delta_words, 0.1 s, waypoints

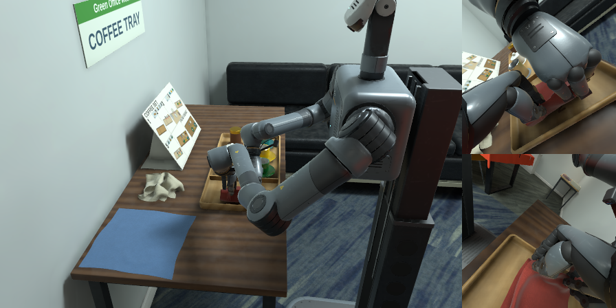R 82 805 1146, 5 100 -1, -12 0 -99, 0, tips 15 33 123, 24 49 125, 6 50 125, -13 48 121. L -11 804 1162, 5 100 -1, -13 -1 -99, 0, tips 16 -35 124, 24 -51 125, 6 -52 125, -13 -48 121. Base. Camera 868, -1 49 87, 100 2 0

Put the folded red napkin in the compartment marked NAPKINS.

R left 2 down 16 near 12 cw 1 tipleft 1t503510497i499493498m500497498r500500500 L left 2 down 16 near 13 tipaway 0 open 1t501489497i499507498m500502499r500500500 B500500499
